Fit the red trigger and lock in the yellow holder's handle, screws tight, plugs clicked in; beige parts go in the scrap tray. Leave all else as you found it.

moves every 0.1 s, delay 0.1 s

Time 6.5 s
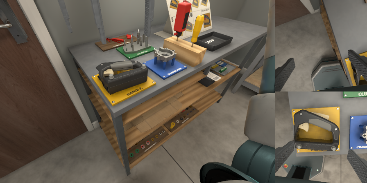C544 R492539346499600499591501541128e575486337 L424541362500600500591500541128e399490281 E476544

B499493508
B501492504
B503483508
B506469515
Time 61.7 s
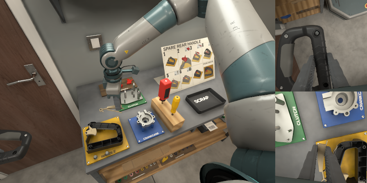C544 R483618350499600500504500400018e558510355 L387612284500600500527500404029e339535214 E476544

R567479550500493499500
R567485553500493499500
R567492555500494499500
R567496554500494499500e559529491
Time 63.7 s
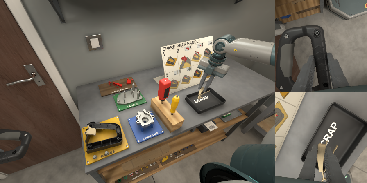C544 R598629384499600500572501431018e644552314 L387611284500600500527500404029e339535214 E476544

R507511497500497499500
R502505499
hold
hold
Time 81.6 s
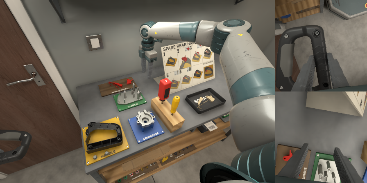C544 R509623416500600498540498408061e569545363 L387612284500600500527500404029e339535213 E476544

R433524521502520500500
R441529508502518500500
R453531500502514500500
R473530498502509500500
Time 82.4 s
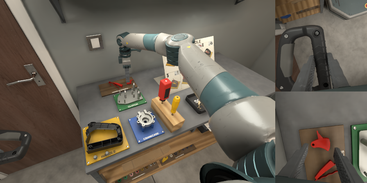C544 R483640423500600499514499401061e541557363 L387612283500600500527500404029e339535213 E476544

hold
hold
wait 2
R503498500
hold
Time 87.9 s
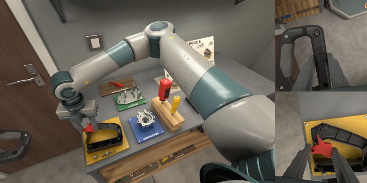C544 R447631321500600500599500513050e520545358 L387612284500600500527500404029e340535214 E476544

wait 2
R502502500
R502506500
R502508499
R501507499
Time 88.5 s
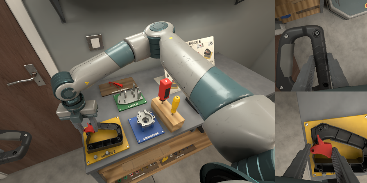C544 R447633321500600500599500513050e520546359 L387612284500600500527500404029e340535214 E476544

R501506499
R501505499
hold
hold
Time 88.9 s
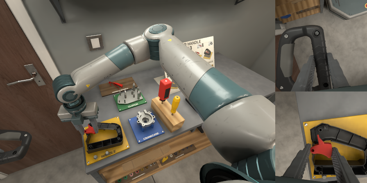C544 R447635321500600500599500513050e520547359 L387612284500600500527500404029e340535214 E476544

hold
R502501500
R502500500
R501500500
hold
R500500500
R500500499
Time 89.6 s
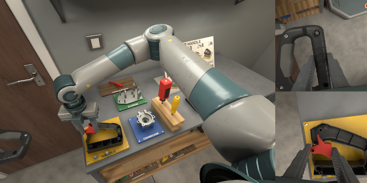C544 R447635321500600500599500513050e520547359 L387612284500600500527500404029e340535214 E476544

R501500498
hold
R503500498
R503500499
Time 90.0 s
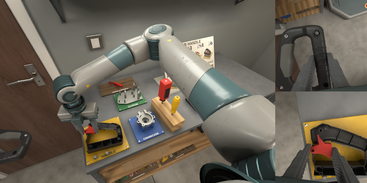C544 R447635321500600500599500513050e520547358 L387612284500600500527500404029e340535214 E476544

R503500500
R502500500
R501500500
R500500499
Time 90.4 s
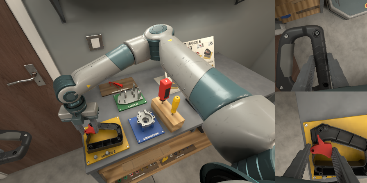C544 R447635321499600500599501513050e520547359 L387612284500600500527500404029e340535214 E476544

R500500498
R501499497
R502499498
R502500498
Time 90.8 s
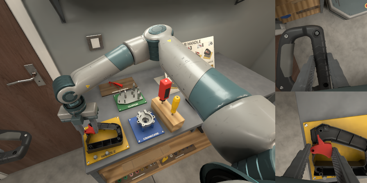C544 R447635321500600500599500513050e520547358 L387612284500600500527500404029e340535214 E476544

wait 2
R502498499
hold
R501497499
hold
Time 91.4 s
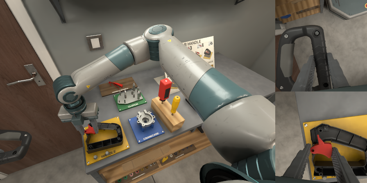C544 R447635321500600500599500513050e520547358 L387612284500600500527500404029e340535214 E476544

R501498498
hold
R502499497
R503500498
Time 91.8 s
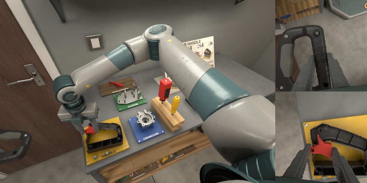C544 R447635321500600500599500513050e520547358 L387612284500600500527500404029e340535214 E476544

R503500499
R503500500
R502500501
R500500501
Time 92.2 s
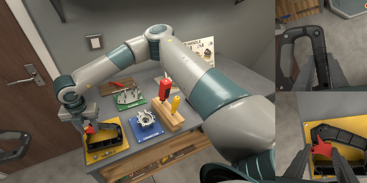C544 R447635321499600500599501513050e520547359 L387612284500600500527500404029e340535214 E476544

R500500500
R499500498
R501500497
R502500496
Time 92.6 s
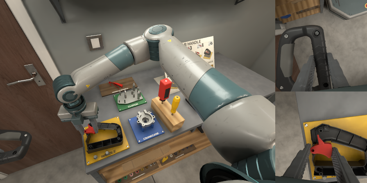C544 R447635321500600500599500513050e520547358 L387612284500600500527500404029e340535214 E476544

R502500497
R502500498
R502500499
hold
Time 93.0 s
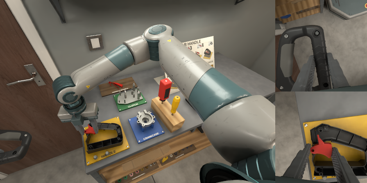C544 R447635321500600500599500513050e520547358 L387612284500600500527500404029e340535214 E476544

hold
R502503499
R502506499
R502509499
R502509498
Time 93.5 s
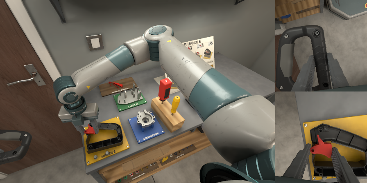C544 R447637321500600500599500513050e520549359 L387612284500600500527500404029e340535214 E476544

R502507498
hold
hold
hold
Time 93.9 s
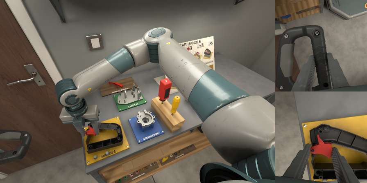C544 R447639321500600500599500513050e520550358 L387612284500600500527500404029e340535214 E476544

hold
R502500499500500500510
R502500499500500500508
R501499499
hold
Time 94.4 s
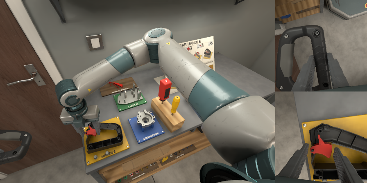C544 R447639321500600500599500512058e520550359 L387612284500600500527500404029e340535214 E476544

R501495500
R501489500
R502483504500503500500
R502480512500508500500
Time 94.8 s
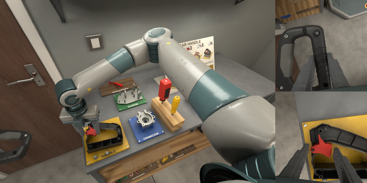C544 R447637321500600500599500512058e520548359 L387612284500600500527500404029e340535214 E476544

R502477528500519500497
R503475547500531500500e521484505
R504473563500541500496e523483505
R505473572500548500500
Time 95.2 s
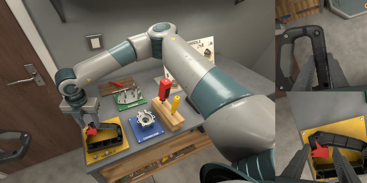C544 R447629334500600500599500483052e526543360 L387612284500600500527500404029e340535214 E476544

R506476577500551500494
R507482580501553500500
R507490581501552500488
R506498583501552500500
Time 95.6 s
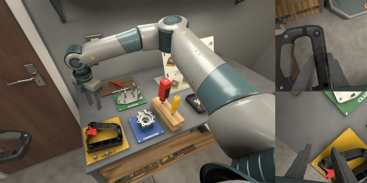C544 R448623356500600499577499437035e532541361 L387612284500600500527500404029e340535214 E476544

R505502584501551501493
R506502584502551500500
R512504580502551500497
R522509573502551500500
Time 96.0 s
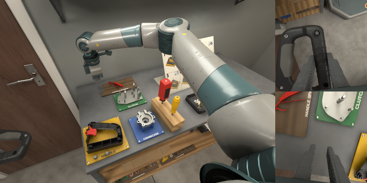C544 R450623384500600498529499404024e530544361 L387612284500600500527500404029e340535214 E476544

R535518565502550500500e502515502
R545528556502548500500e511518504
R548532546502542500500
R544531535502535500500
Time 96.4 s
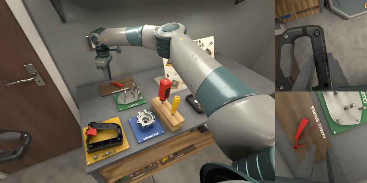C544 R461629405500600499473499404024e533549362 L387612283500600500527500404029e340535214 E476544

R533527523501525500500
R520524513501515500500
R510518505
hold
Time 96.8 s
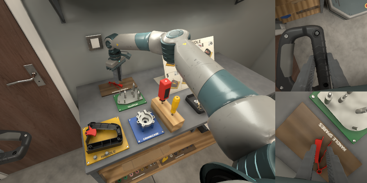C544 R470639413500600499448499415024e537554363 L387612283500600500527500404029e339535213 E476544

hold
hold
hold
R502506501500502500500
R502513503500504500500
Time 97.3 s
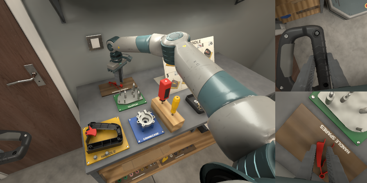C544 R471641413500600500447500415024e537555363 L387612283500600500527500404029e339535213 E476544

R502518503
R502516501
R501510500
R501504499
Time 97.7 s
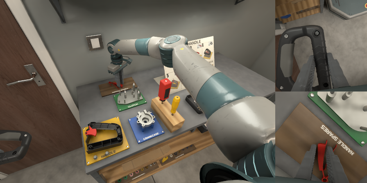C544 R471646414500600500444500417024e536558362 L387612283500600500527500404029e340535213 E476544

hold
R501499499501500500476
R502499499
hold
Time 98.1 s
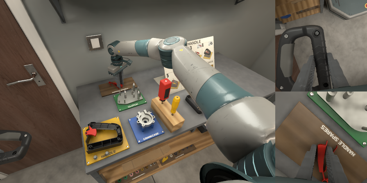C544 R471647414500600500444500417018e536558363 L387612283500600500527500404029e339535213 E476544

hold
hold
hold
R501488499
R500475497500499501500
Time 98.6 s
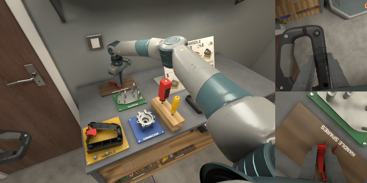C544 R471647414500600501444501417018e536558363 L387612283500600500527500404029e339535213 E476544

R496459490500496501500
R492448481499492500500
R488440469499489500500
R485436460499486500500
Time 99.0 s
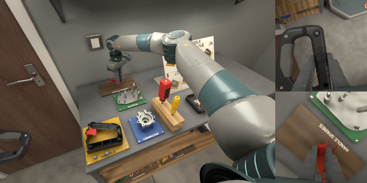C544 R469634411500600501448500414018e539549363 L387612283500600500527500404029e339535213 E476544

R485442450499485500500e508461497
R487452441499485500500
R489470431499486499500
R491485423499486499500
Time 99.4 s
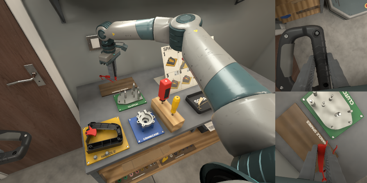C544 R464616395500600501463501407018e543536362 L387612283500600500527500404029e340536213 E476544

R493499417499486500500
R495506415499486500500
R496513414499486500500
R497518415498487500500e489501499
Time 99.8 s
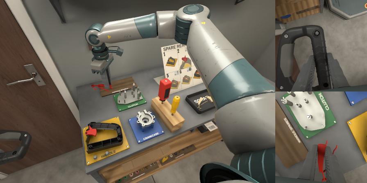C544 R461615369500600501478501402018e545533362 L387612284500600500527500404029e339535214 E476544

R497523420498488500500
R498527429498489500500
R498530445499491500500
R499531462499494500500
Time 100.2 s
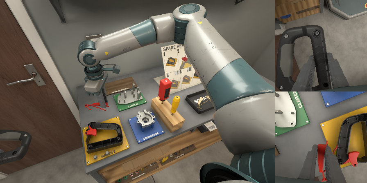C544 R460622344500600501492501400018e539535362 L387612284500600500527500404029e340535214 E476544

R500528479
R501523490
R501514497
R501507499
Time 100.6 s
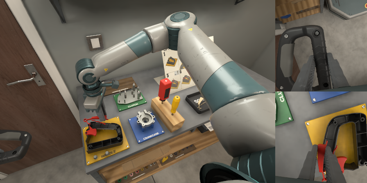C544 R460631336500600500496500400018e536540362 L387612284500600500527500404029e340535214 E476544

hold
hold
hold
R507501499
